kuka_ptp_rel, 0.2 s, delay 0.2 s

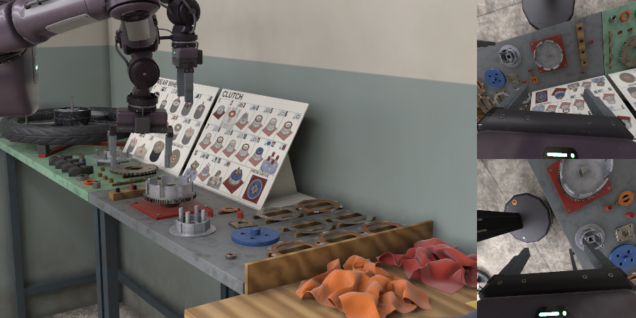R joints 109 34 -114 124 -66 9 93, 358 -84 164, -5 9 -99, 100 -6 -6, 110. L joints 126 26 -118 97 -76 30 157, 498 121 289, 0 0 -100, 0 100 0, 110. Torso joints 760. Base. Camera 202 -1667 508, 23 95 -21, 97 -24 0

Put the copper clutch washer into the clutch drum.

R: PTP_REL {A1 1.11, A2 -0.96, A3 -1.27, A4 0.10, A5 0.01, A6 -0.41, A7 -0.83}
